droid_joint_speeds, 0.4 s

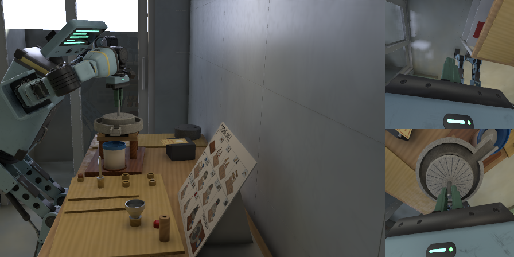R joints 146 55 -91 112 -69 103 -91, 441 -268 1049, 0 0 -100, -50 -87 0, 11. L joints 156 67 -91 123 119 -109 59, 366 313 1081, 1 2 -100, -1 -100 -2, 0. Torso joints 356. Base. Camera 558 -1931 1358, 12 96 -24, 99 -12 3

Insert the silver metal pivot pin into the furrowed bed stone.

[-0.05, 0.02, -0.01, 0.04, -0.04, -0.04, 0.01, 1.00, 0.00, 0.00, 0.00, 0.00, 0.00, 0.00, 0.00, 1.00, 0.000, 0.000, 0.000, 0.000]
